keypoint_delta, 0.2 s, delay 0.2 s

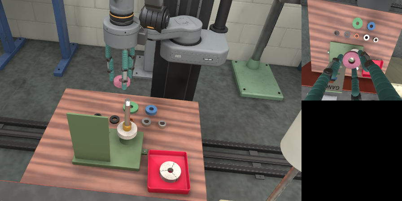R -53 517 663, 0 100 0, 68 0 73, 50. Base. Camera 1499, 5 67 74, 100 -8 0

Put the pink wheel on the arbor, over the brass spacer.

R523522451502500504494501495
